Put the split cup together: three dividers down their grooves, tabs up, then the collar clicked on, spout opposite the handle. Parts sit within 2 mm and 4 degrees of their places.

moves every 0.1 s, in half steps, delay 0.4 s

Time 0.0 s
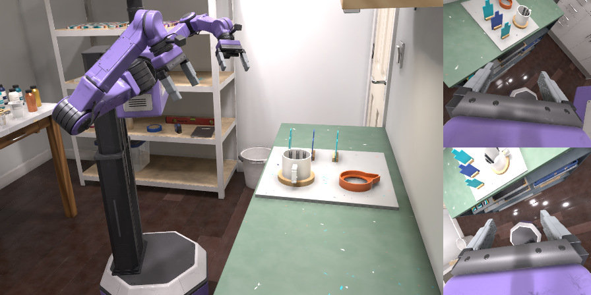C522 R476571540543590498452521415094e395580521 L518575645521567429409486460094e469538759

hold
B501500497
B504500488
B509500476
R501500498 B514500463
B519499452
L503502497 B522499441
R500502497 L501500496 B525498432
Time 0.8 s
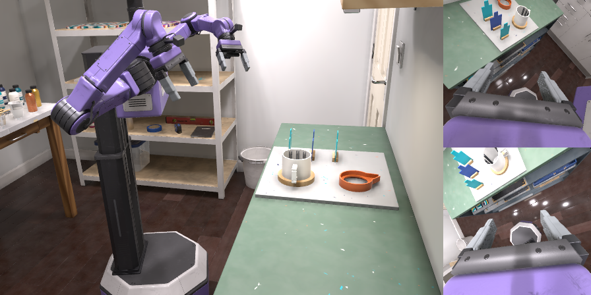C522 R474571539543590497450521416094e394580521 L518575643520567429409486462094e471538758

B528498426
R496500499 B530498420
B532498418
B532497414
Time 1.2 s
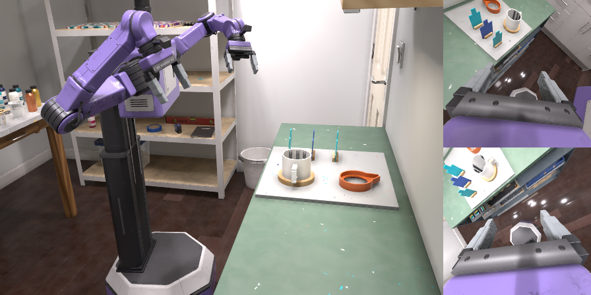C522 R467571531542590491439521424094e386580524 L525576627510567427404486475094e491538750

B532497415
B531497418
B530498425
B527498430
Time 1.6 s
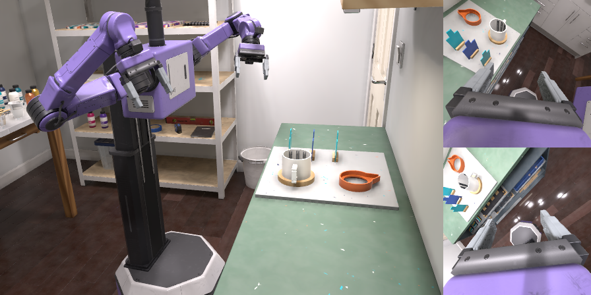C522 R452571520539590482423521439094e372580532 L531575601493567426401486497094e524538729

B524498437
R500500500 B520499445
B517499457
R500500500 B512499468
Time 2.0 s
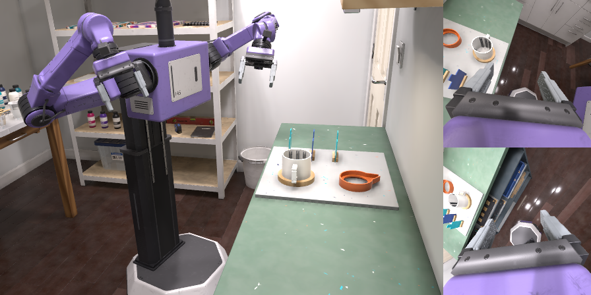C522 R436571513534590474412521458094e360580543 L530575574477567430403486519094e553538699

L500500503 B508499480
R503498503 L502500504
hold
hold
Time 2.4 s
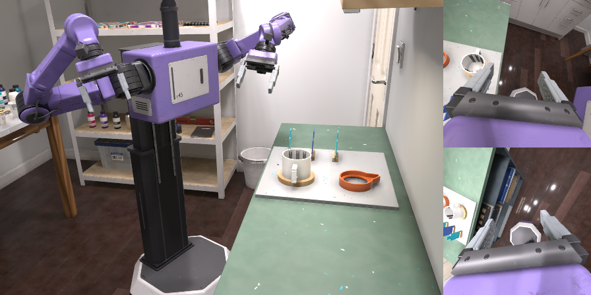C522 R424571510530590469407521471094e353580552 L527575558467567434407486533094e569538676

hold
hold
L512510505501500498460
L527522515504498495460
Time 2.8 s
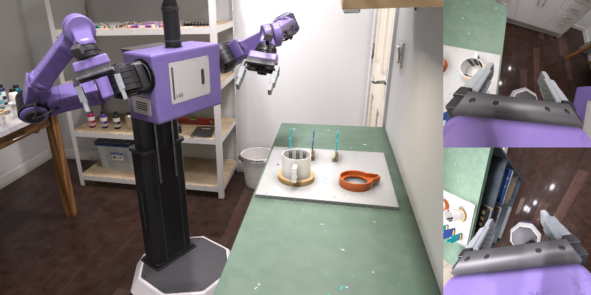C522 R423571510529590468406521473094e352580553 L526576555465567435407486535094e572538671

L554542532509498489460
L577558546513496487461
L592572556516496484500
L598578558517494483500
